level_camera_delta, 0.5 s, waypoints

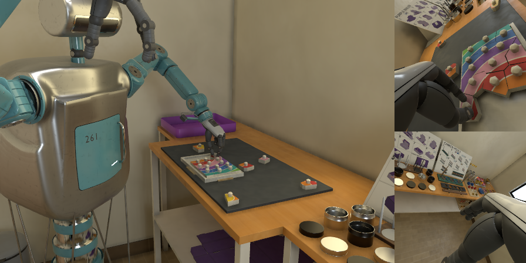R -125 21 558, 0 100 0, 91 0 -41, 96, tips 15 -12 123, 21 106 124, 4 106 125. L 73 447 1320, 3 100 -1, -76 3 64, 6, tips 16 -32 124, 16 -60 125, 6 -45 63. Base. Camera 496, 0 26 97, 100 0 0

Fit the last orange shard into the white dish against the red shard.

R499500500500500500500 L517476485500501500510t500507500i499491500m500501506 B500500500
